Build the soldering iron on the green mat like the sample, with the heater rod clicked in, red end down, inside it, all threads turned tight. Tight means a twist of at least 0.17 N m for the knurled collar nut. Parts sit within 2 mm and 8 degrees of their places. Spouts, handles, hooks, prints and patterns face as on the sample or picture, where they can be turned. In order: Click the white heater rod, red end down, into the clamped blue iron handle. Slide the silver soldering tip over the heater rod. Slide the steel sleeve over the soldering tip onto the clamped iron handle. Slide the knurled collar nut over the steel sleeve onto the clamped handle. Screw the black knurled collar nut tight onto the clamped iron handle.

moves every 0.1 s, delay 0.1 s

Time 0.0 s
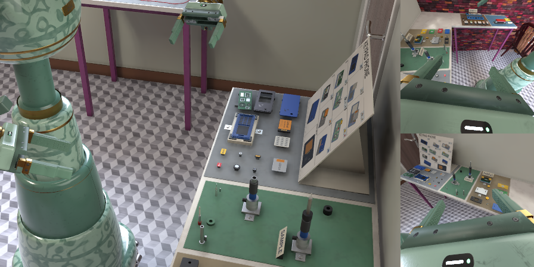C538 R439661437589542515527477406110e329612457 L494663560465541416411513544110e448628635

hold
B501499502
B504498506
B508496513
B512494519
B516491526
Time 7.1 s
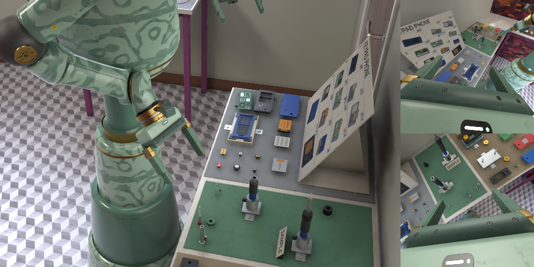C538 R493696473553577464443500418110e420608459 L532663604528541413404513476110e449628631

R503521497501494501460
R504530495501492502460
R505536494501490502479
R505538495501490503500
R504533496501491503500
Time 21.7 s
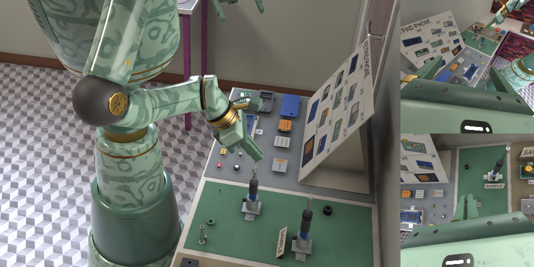C538 R535695481559580500500500400005e459621431 L532663604528541413404513476110e449628631

R500501502
R498501500
R498501500
R499501500
R500501500
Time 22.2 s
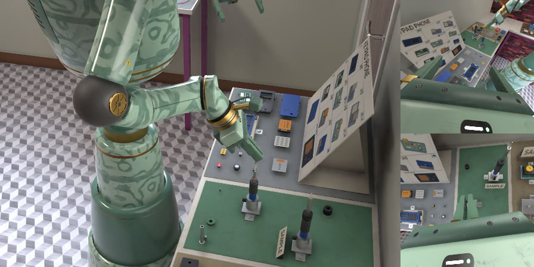C538 R535695481559580500500500400005e459622431 L532663604528541413404513476110e449628631

hold
hold
R500503500
R500507500
R500509500
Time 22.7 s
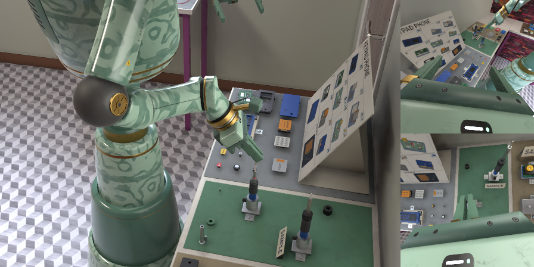C538 R536696481559580500500500400005e460622431 L532663604528541413404513476110e449628631

R500508500
R500506500
R499504500
hold
hold
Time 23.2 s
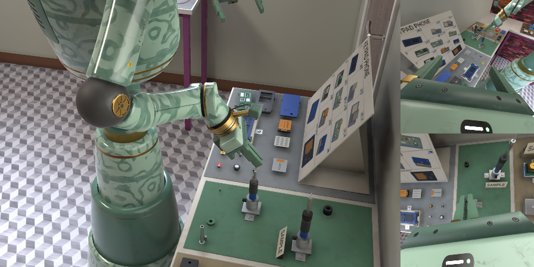C538 R536700481560580500500500400005e460623433 L532663604528541413404513476110e449628631

hold
R500500499500500500527
hold
hold
R501500500
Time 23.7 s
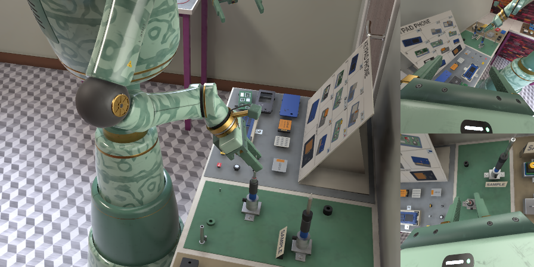C538 R535700481559580500500500400032e460623433 L532663604528541413404513476110e449628631

R497500500
R491499501
R481499498500501500500
R471502494500503500500e474491504
R466509485500506500500
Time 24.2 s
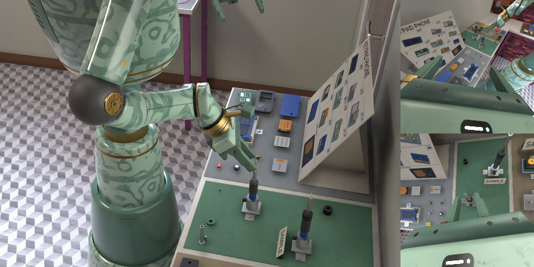C538 R530700481559580499499500400032e457622433 L532664604528541413404513476110e449628631

R467517474500510500500
R468523467499512500500
R468525464499514500500
R467526466500514500500
R467527468500514500500
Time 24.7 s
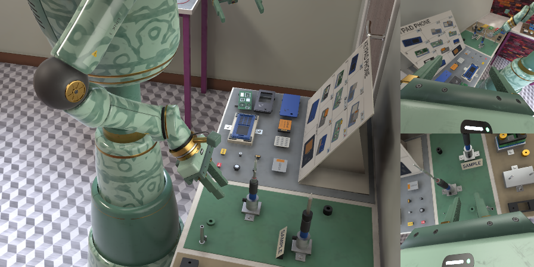C538 R512711465558580487478500402032e442617437 L532663604528541413404513476110e449628631

R471526475500512500500
R475526483500510500500
R482521491500508500500
R488515497500506500500
R494508499
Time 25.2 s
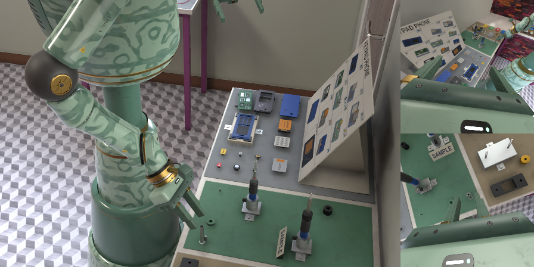C538 R499723456555580477460500408032e436619446 L532663604528541413404513476110e449628631

hold
hold
hold
hold
R502503499
R505507497
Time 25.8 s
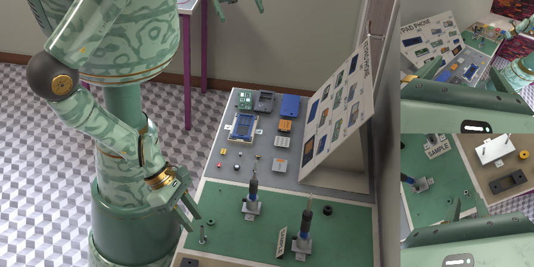C538 R498725456554580476459500409032e436620448 L532663604528541413404513476110e449628631

R507510496
R508510496
R507509497
R505507497
R503505499
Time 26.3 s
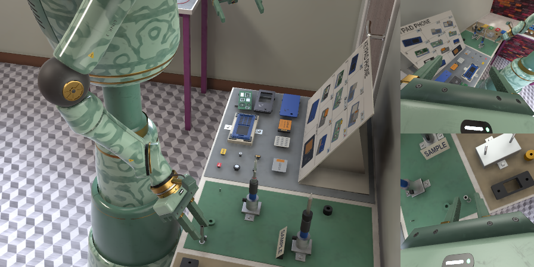C538 R502730454554580476459500409032e440623449 L532663604528541413404513476110e449628631

R501503499
hold
hold
R500500500500500500468
hold
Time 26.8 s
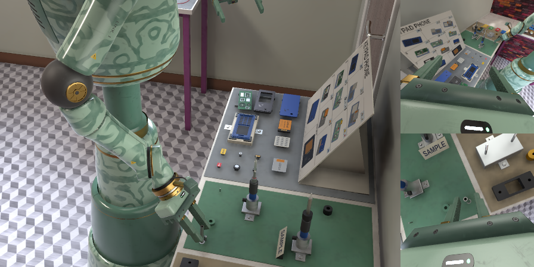C538 R503731454554580476459500409032e441624449 L532663604528541413404513476110e449628631

hold
R500500500
R500499500
R500494500
R501487501
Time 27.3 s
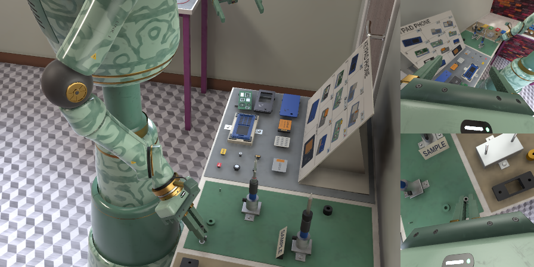C538 R503731454554580476459500409007e441624449 L532663604528541413404513476110e449628631

R506475504499498500500
R512465509499495500500
R518460516500491500500
R523458521500488500500
R526458522500487499500
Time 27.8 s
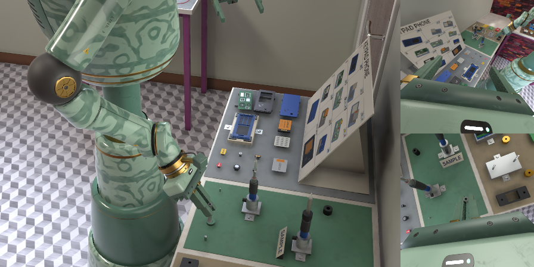C538 R509715459556581480468499405007e438618442 L532663604528541413404513476110e449628631

R526459523501487499500
R526458523501487500500
R526458523500488500500
R527461524500489500500
R528466525500489499500
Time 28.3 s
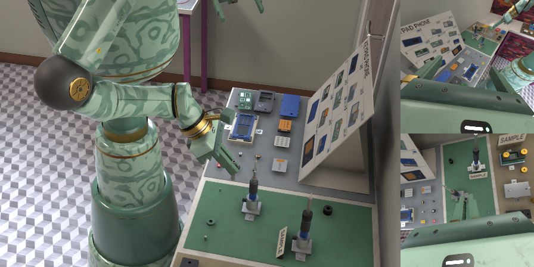C538 R522693471559581494490500401007e446612429 L532663604528541413404513476110e449628631

R527478523500492499500
R524490520
R518497514500499500500
R510500509
R505500504
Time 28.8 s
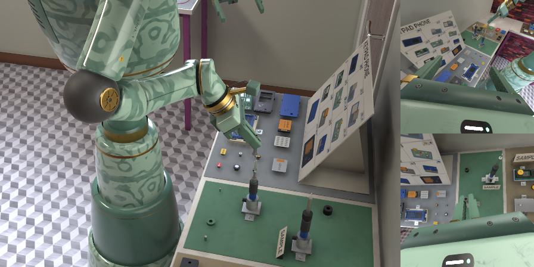C538 R534685481560580499499500400007e457618428 L532664604528541413404513476110e449628631

hold
hold
hold
R499503500
R499507500
R499511500
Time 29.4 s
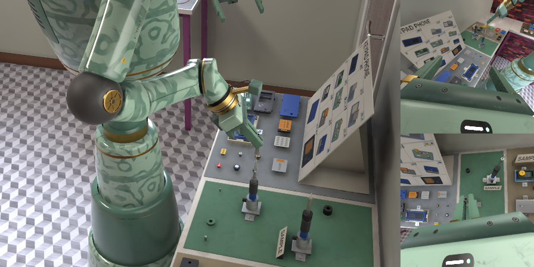C538 R535685481560580499499500400007e458619429 L532663604528541413404513476110e449628631

R500513500
R500511500
R499507500
R499503500
R500502499
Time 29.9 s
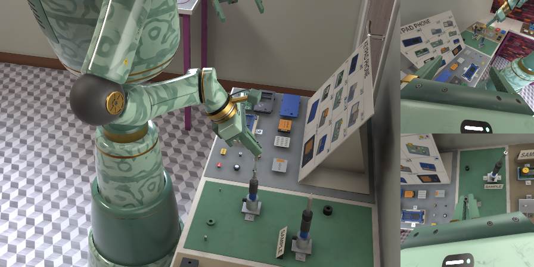C538 R535691481560580499499500400007e458620430 L532663604528541413404513476110e449628631

R501501499
R502500500
R501500501e498502503
R499500502
R498500501
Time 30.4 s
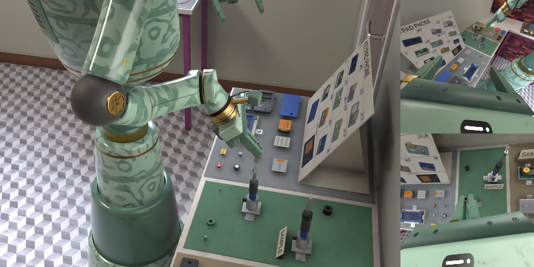C538 R535692481560580499499500400007e458621431 L532663604528541413404513476110e449628631

R498500500
R498500499
R499500498
R500500498
R501500499
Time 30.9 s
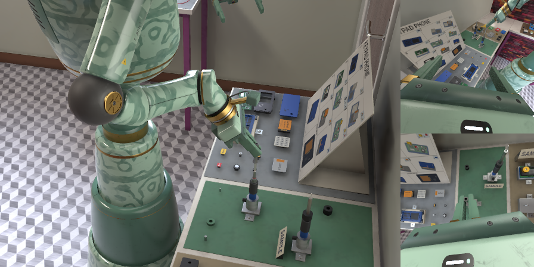C538 R534692481560580499499500400007e458621431 L532663604528541413404513476110e449628631

R502500500
hold
R500501501
R498503501
R498503500
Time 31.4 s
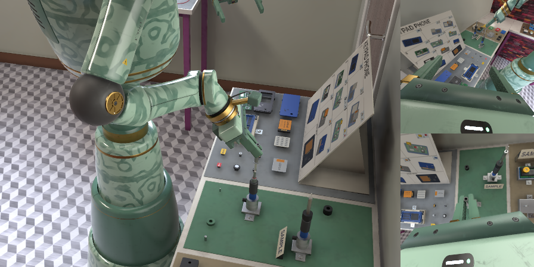C538 R535692481560580499499500400007e458621431 L532663604528541413404513476110e449628631

R500502500
hold
hold
hold
R500505500
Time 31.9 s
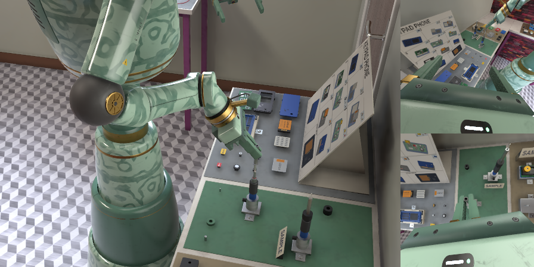C538 R535693481560580499499500400007e458621431 L532663604528541413404513476110e449628631

R500511500
R500517500
R499519500
R499517500
R500514500
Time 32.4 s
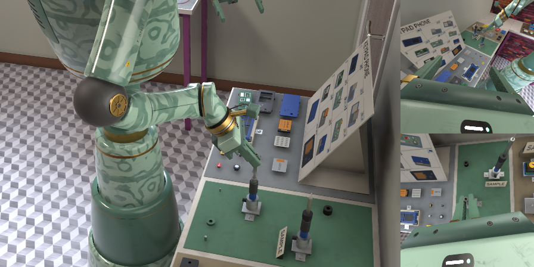C538 R535701481560580499499500400007e459623433 L532663604528541413404513476110e449628631

R500510499
R499506500
hold
R500501500
hold
hold
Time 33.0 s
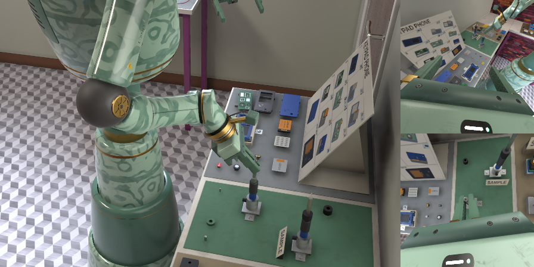C538 R534704481560580499499500400007e460625435 L532663604528541413404513476110e449628631

R500501500500500500538
hold
hold
hold
R499496499
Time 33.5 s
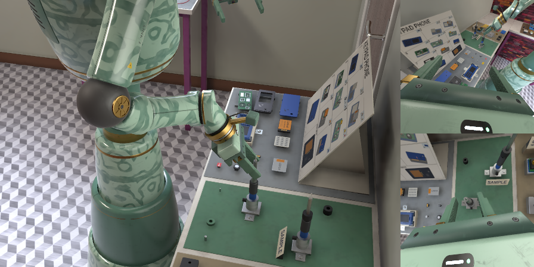C538 R535705482560580499499500400045e460625435 L532663604528541413404513476110e449628631

R498490499
R497481500
R496471500
R499468500
R505473500
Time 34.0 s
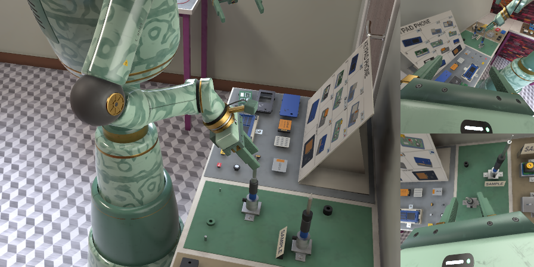C538 R533697481560580499499500400045e458622432 L532663604528541413404513476110e449628631

R516485499500499501500e510500496
R528500497500498501500
R537512497500498501500
R542520497500498501500
R544526497500498501500
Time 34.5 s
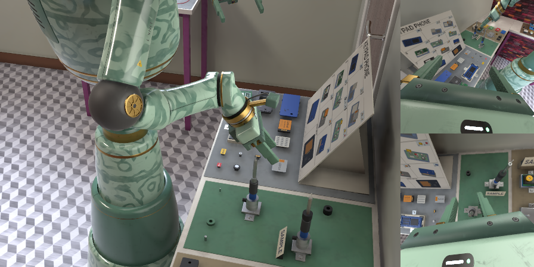C538 R546694480558581501502500400045e466623430 L532663604528541413404513476110e449628631

R542530497500498501500
R539533497500497501500
R535536497500497501500e533512516
R531539497500498502500e530513521
R527542497500498502500
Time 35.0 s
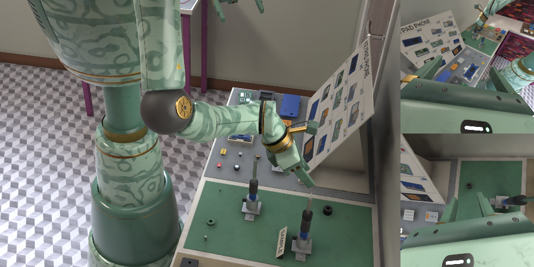C538 R568712479557582503506499400045e487629436 L532664604528541413404513476110e449628631

R522538498500498501500
R518532498500498501500
R512523499
R507515499500499500500
R503508500
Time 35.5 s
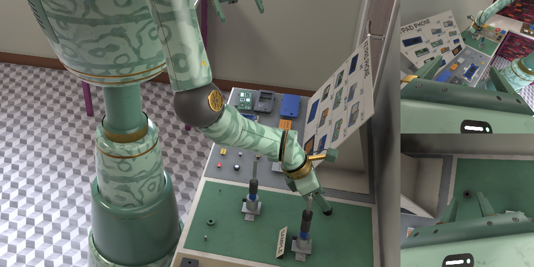C538 R578729478555583505509499400045e501634448 L532664604528541413404513476110e449628631

R501503500
hold
hold
hold
R502503500
R504507501
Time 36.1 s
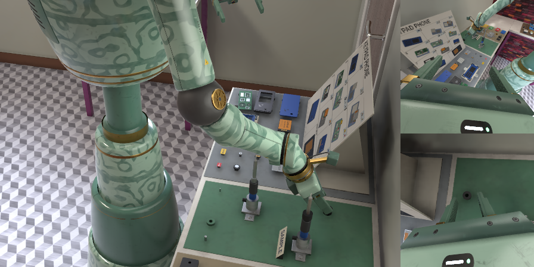C538 R579730478555583505510499400045e502635450 L532663604528541413404513476110e449628631

R506510502
R507511501
R506510501
R505507501
R504504500
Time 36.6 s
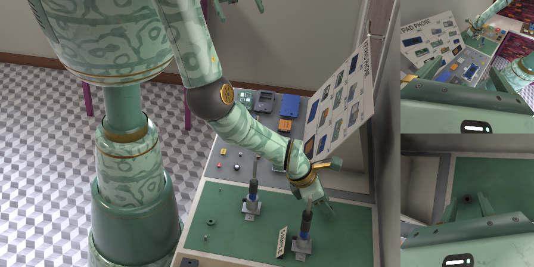C538 R582735479555583505510499400045e507636456 L532663604528541413404513476110e449628631

R502503500
hold
hold
hold
R500500500500500500492
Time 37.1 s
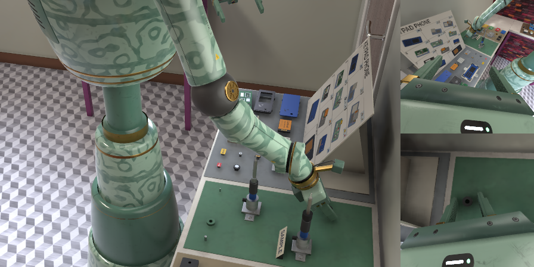C538 R583737479555583505510499400045e509636459 L532663604528541413404513476110e449628631

hold
R500499500500500500492
R500499500
R499500500500500500492
R499500500
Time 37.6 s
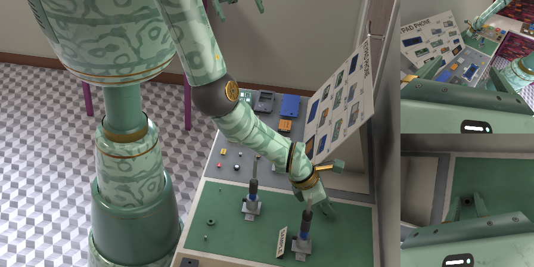C538 R583737479555583505510499400022e509636459 L532663604528541413404513476110e449628631

R500500500500500500492
hold
hold
hold
R500496500500500500492
R499489500
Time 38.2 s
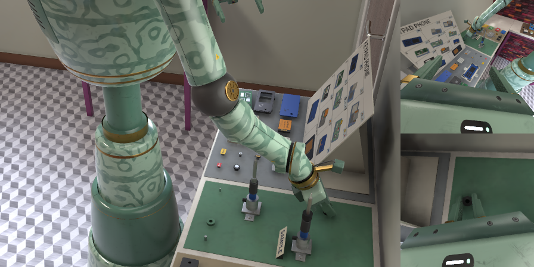C538 R583737479555583505510499400021e509636459 L532663604528541413404513476110e449628631

R494480500
R486469500500501500500
R476462501500502500500e468493465
R468459502501502500500e462492467
R464459502501503500500e462490471
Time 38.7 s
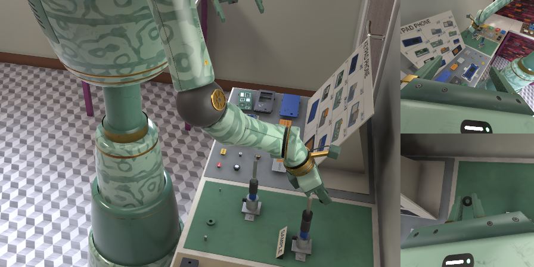C538 R577724479555583504508499400021e500633446 L532663604528541413404513476110e449628631

R462459502500503499500
R462461502500503499500
R461460502500503500500
R462461502500503500500
R460463502500503500500
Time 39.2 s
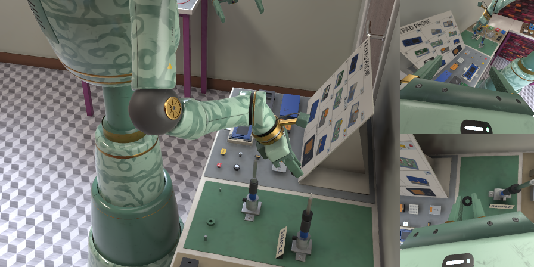C538 R557703480555583502503500400021e480627432 L532663604528541413404513476110e449628631

R461472502500503500500
R464483502e466492500
R471493502e472495502
R480499501e482496502
R489501501e492498501
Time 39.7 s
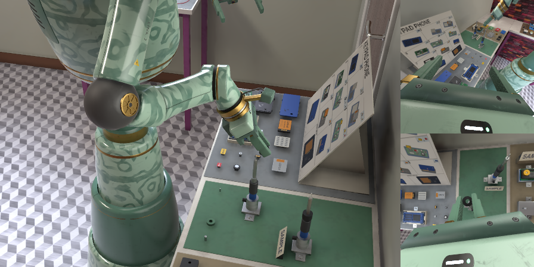C538 R538690481555583500500500400021e463621429 L532663604528541413404513476110e449628631

Re497499501
hold
hold
hold
R499504499
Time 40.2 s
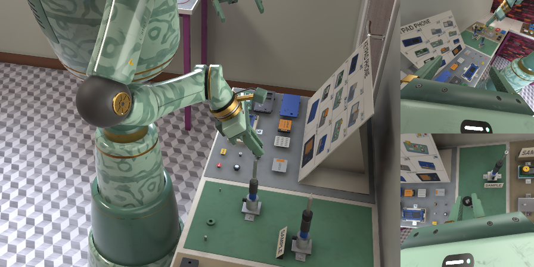C538 R536690481555583500500500400021e461620429 L532663604528541413404513476110e449628631

R499509499
R500514500
R500517501
R500515500
R499510500
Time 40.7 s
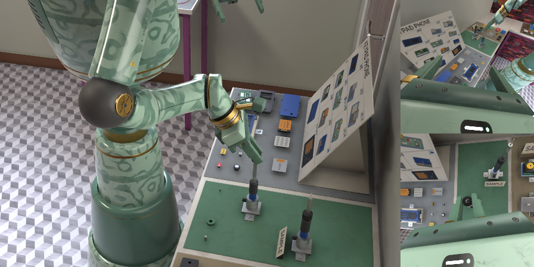C538 R535696481555583500500500400021e462622430 L532663604528541413404513476110e449628631

R499505500
R500502500
R502501500
R503501500
R501501501
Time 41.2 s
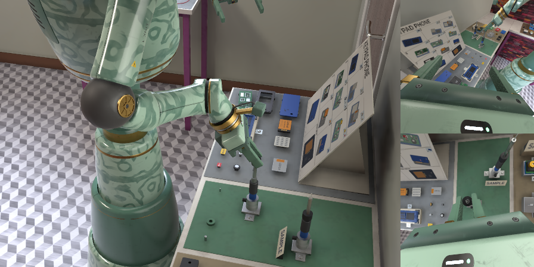C538 R536699481555583500500500400021e462623431 L532663604528541413404513476110e449628631

R499501502
R498501501
R497501500
R497501498
R498501497
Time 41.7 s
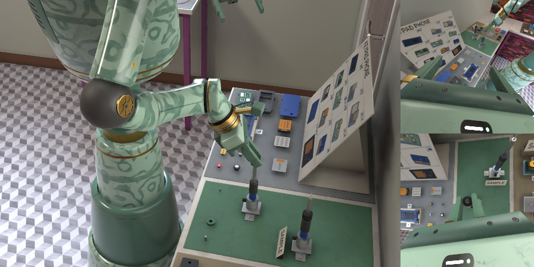C538 R535699482556583500500500400021e462623431 L532663604528541413404513476110e449628631

R501501497
R503500498
R503500500
R503500502
R501500503
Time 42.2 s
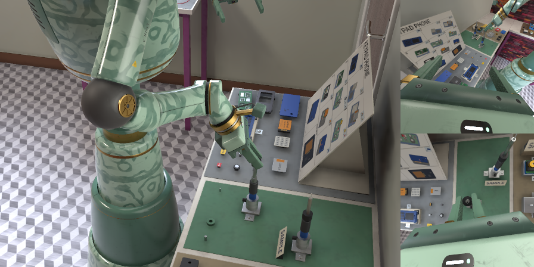C538 R535699481555583500500500400021e463623431 L532663604528541413404513476110e449628631

R499499503
R497499502
R497500500
R497500498
R499500497
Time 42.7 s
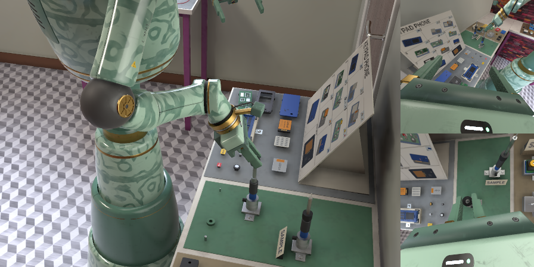C538 R535699482555583500500500400021e462623432 L532663604528541413404513476110e449628631

R501501498
R501502500
R501502501
hold
hold
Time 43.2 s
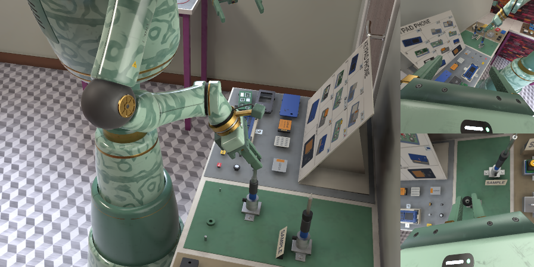C538 R535700481555583500500500400021e463623431 L532663604528541413404513476110e449628631

hold
R500505500
R500510500
R500515500
R499519500
R499518500
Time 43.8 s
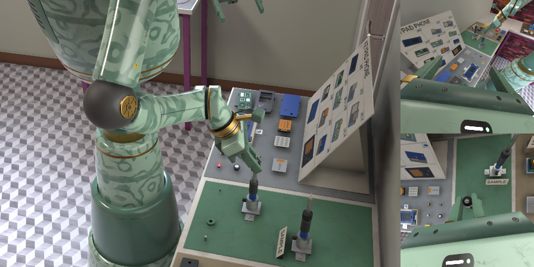C538 R535704481555583500500500400021e463625433 L532663604528541413404513476110e449628631

R500514500
R499509500
R499505500500501500500
R499505499
hold
